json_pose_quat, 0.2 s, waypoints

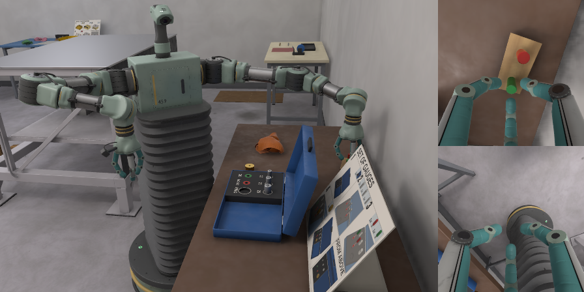R 398 -247 134, 0 -1 -100, -100 0 0, 35, tips 0 -26 146, 23 13 147, -22 13 147. L 538 582 69, 0 0 -100, -3 100 0, 36, tips 0 26 146, 23 -13 147, -22 -13 147. Base. Camera 1591 -391 735, -85 34 -40, 39 92 -4
{"right": {"position": [0.398, -0.247, 0.134], "rotation": [0.002, 0.708, -0.706, 0.002], "gripper": 0.035, "thumb": [0.000, -0.026, 0.146], "index": [0.023, 0.013, 0.147], "middle": [-0.022, 0.013, 0.147]}, "left": {"position": [0.538, 0.582, 0.069], "rotation": [0.000, -0.013, 1.000, -0.002], "gripper": 0.036, "thumb": [0.000, 0.026, 0.146], "index": [0.023, -0.013, 0.147], "middle": [-0.022, -0.013, 0.147]}, "base": [0.000, 0.000, 0.000]}

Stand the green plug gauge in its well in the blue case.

{"left": {"position": [0.538, 0.581, 0.057], "rotation": [0.001, -0.012, 1.000, -0.001]}}
